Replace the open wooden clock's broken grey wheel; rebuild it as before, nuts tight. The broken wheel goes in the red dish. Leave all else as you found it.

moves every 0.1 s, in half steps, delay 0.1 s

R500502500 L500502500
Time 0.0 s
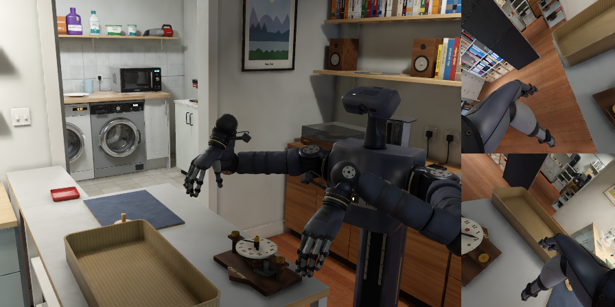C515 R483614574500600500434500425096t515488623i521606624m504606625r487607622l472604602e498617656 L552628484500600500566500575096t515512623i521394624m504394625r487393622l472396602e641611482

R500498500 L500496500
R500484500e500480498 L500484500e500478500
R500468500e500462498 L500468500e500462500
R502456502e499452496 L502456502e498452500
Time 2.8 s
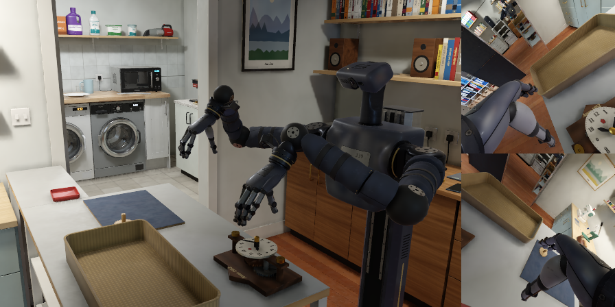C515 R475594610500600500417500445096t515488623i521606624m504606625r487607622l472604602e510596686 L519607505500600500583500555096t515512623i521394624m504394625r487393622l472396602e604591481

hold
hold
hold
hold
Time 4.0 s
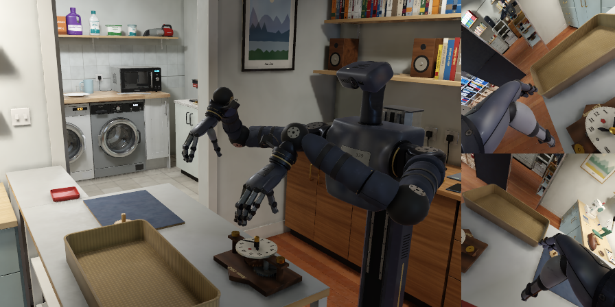C515 R480596602513598486416504446096t515488623i521606624m504606625r487607622l472604602e510595685 L519607506500600500583500555096t515512623i521394624m504394625r487393622l472396602e604591481

R536506451476506468500e497494497
R542504448473508463500e496494493
R547500446472512457500e497498495
R551496445473514451500e497496495
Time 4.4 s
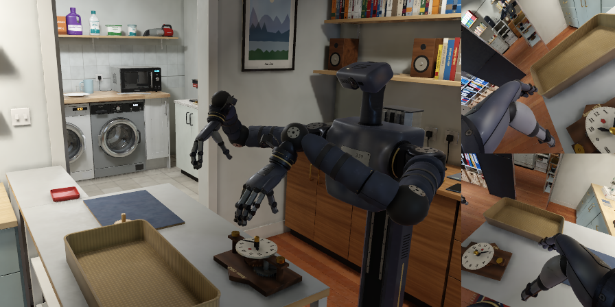C515 R490596590538586466415518450096t515488623i521606624m504606625r487607622l472604602e510595684 L519607506500600500583500555096t515512623i521394624m504394625r487393622l472396602e604591481

R551490445473516445500e497492495
R553486445473518436500e497492495
R554480447476520430500e497492497
R548474450479524423500e497492495
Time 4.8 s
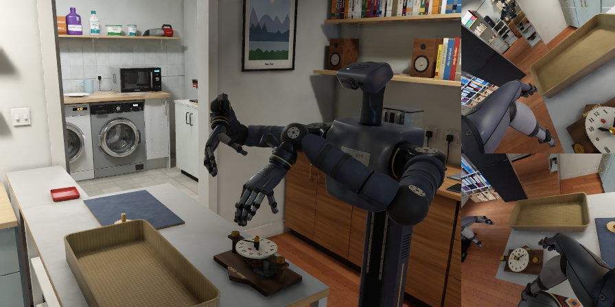C515 R503591576565552445424548455096t515488623i521606624m504606625r487607622l472604602e509594684 L519607506500600500583500555096t515512623i521394624m504394625r487393622l472396602e604591481

R542468452483528414500e497492495
R533464454485528407500e497492495
R521462458490530402500e500490498
R510464461497532394500e500492498
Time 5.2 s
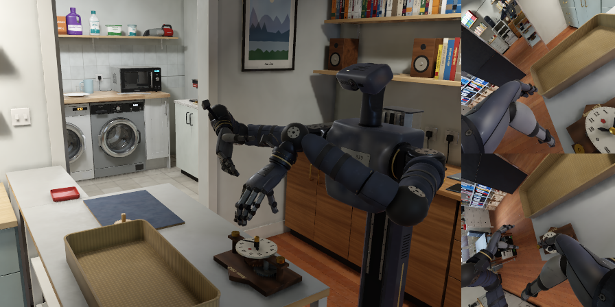C515 R511580565568496427463584461096t515488623i521606624m504606625r487607622l472604602e509592683 L519607506500600500583500555096t515512623i521394624m504394625r487393622l472396602e604591481

R498468462500532389500e497490495
R482476465505530384500e498496498
R466480469508530379500e497490495
R457492471511530377500e497488495
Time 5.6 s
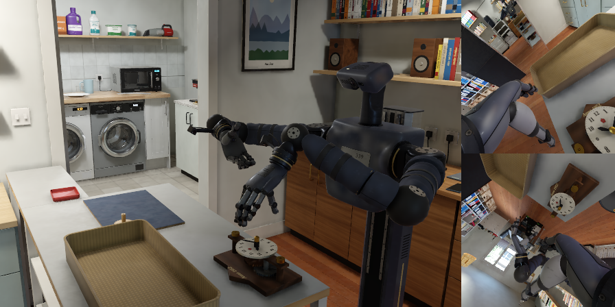C515 R505572557524455414535587464096t515488623i521606624m504606625r487607622l472604602e508591682 L518607506500600500583500555096t515512623i521394624m504394625r487393622l472396602e604591481

R447504475513530374500e497492497
R439512477511532368500e497492495
R432516478507536365500e496492493
R432516480502538372500
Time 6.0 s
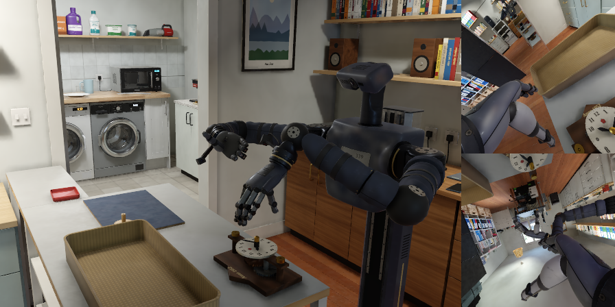C515 R489574551460472413585524453096t515488623i521606624m504606625r487607622l472604602e508589681 L519607506500600500583500555096t515512623i521394624m504394625r487393622l472396602e604591481

R439514483495538388500
R450512487493538405500
R461516492494536417500
R470522496497534423500
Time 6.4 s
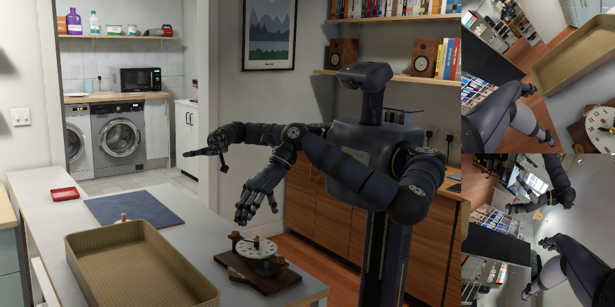C515 R476579549430514430562462431096t515488623i521606624m504606625r487607622l472604602e506591678 L519607506500600500583500555096t515512623i521394624m504394625r487393622l472396602e604591481

R481530498500534428500
R490538502501532432500e493508477
R499548506504530434500e494512481
R508554510508528437500e494506483
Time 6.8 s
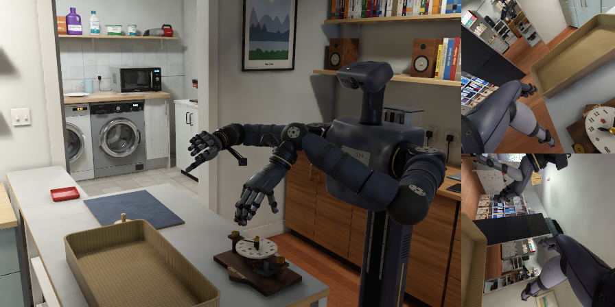C515 R474589550434553447516441421096t515488623i521606624m504606625r487607622l472604602e505592673 L519607506500600500583500555096t515512623i521394624m504394625r487393622l472396602e604591481

R516554515511528440500e494504483
R524554517514526444500e494504483
R531556520515524449500e495504485
R535552521516522453500e495504487
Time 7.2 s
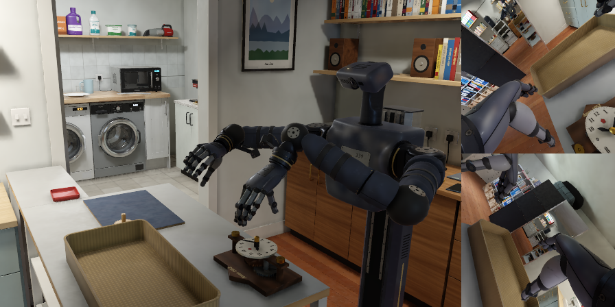C515 R480602554455582465475451416096t515488623i521606624m504606625r487607622l472604602e504594670 L519607506500600500583500555096t515512623i521394624m504394625r487393622l472396602e604591481

R538546524517520457500e496504484
R539542526518518461500e497504486
R539538526517516467500e497502486
R536532525518514471500e496502484
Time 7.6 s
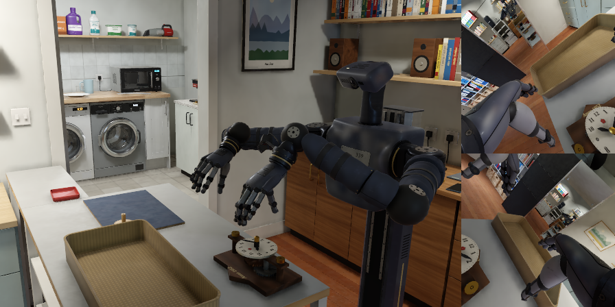C515 R489612561478596482451473417096t515488623i521606624m504606625r487607622l472604602e503595667 L519607506500600500583500555096t515512623i521394624m504394625r487393622l472396602e604591481

R534528523517512474500e497500486
R532524522516510478500e497500488
R527518521513508483500e498500492
R522514518511508487500e498500490
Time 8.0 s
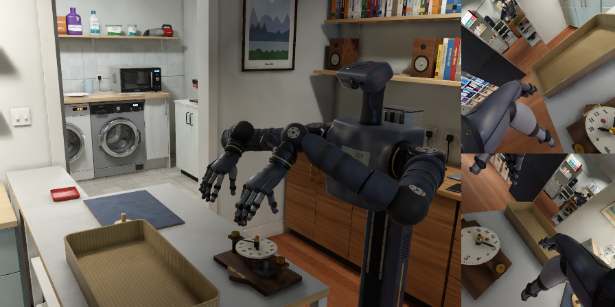C515 R497617566494600494442492419096t515488623i521606624m504606625r487607622l472604602e503596665 L519607506500600500583500555096t515512623i521394624m504394625r487393622l472396602e604591481

R518512514510506490500
R513508511506504492500
R508506506503502495500
R503504503502500498500
